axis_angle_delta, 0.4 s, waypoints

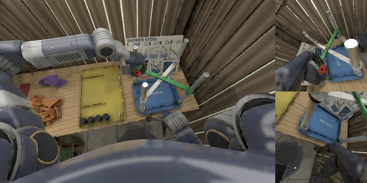R 167 -169 927, -40 2 -92, 88 -26 -39, 96, tips 15 -12 123, 21 106 124, 4 106 125, -13 107 122, -28 104 102. L 414 -41 1123, -1 0 -100, -36 93 1, 28, tips 15 -25 124, 24 -68 126, 6 -68 125, -10 -42 56, -22 -42 51. Base. Head -6 64. Camera 94 -6 1565, 44 -5 -90, -11 -99 0

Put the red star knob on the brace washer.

right position: 0.0 -0.1 0.0; rotation: 0.86 0.49 -0.16 0.1
left position: 0.8 -11.7 -0.5; rotation: -0.01 -0.01 1.00 25.7; gripper: 1.3; thumb: 0.1 -1.4 -0.3; index: -0.2 0.7 -0.2; middle: 0.0 0.6 -0.2; ring: 0.0 0.0 0.0; little: 0.0 0.0 0.0
head: 0.1 -0.2
